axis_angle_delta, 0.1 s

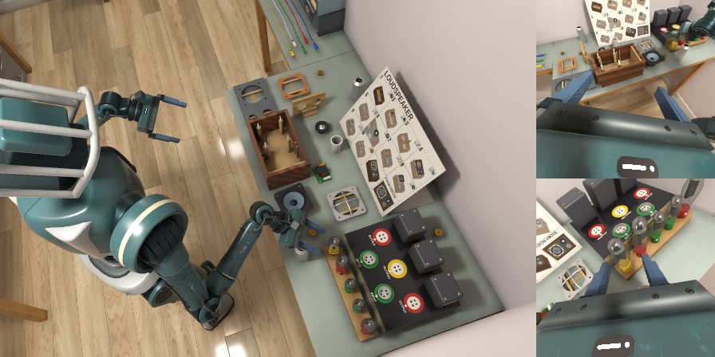R 347 -478 144, 27 -77 -58, -95 -32 -1, 55. L 385 71 304, 48 -74 -48, -88 -43 -21, 110. Base. Camera 8 -662 1351, 32 32 -89, 58 -81 -9

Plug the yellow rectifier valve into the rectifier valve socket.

right position: 1.8 0.7 -1.8; rotation: 0.06 0.03 -1.00 7.6
left position: 0.0 0.0 0.0
base: 0.0 0.0 0.0
